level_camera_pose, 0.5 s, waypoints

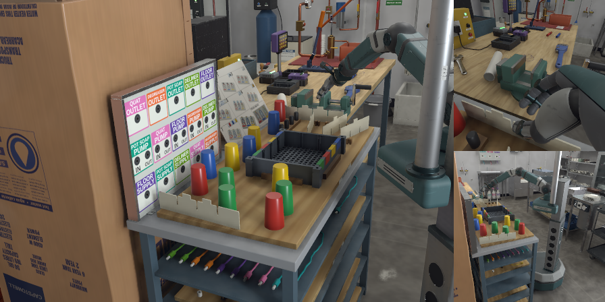R 376 541 1960, -55 79 28, 42 -2 91, 20, tips 15 29 124, 24 64 126, 6 64 125. Base. Camera 689, -2 37 93, 100 5 0
R594635740445579528542498591020t500500500i500500500m500500500 B500500500

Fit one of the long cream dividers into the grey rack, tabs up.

R593644748441575531547500588020t500500499i500501500m500501499
